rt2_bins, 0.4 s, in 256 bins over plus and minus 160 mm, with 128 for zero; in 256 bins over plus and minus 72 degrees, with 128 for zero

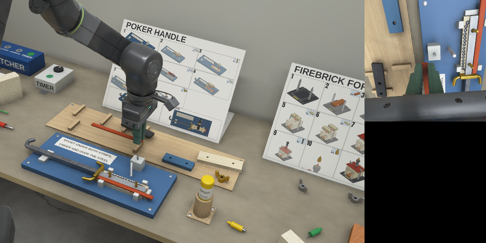R 321 -437 105, 1 1 -100, -82 58 0, 9. Base. Camera -494 -298 772, 77 -24 -59, -23 -97 10

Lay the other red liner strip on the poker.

0 59 115 120 128 128 128 255 128 128 128
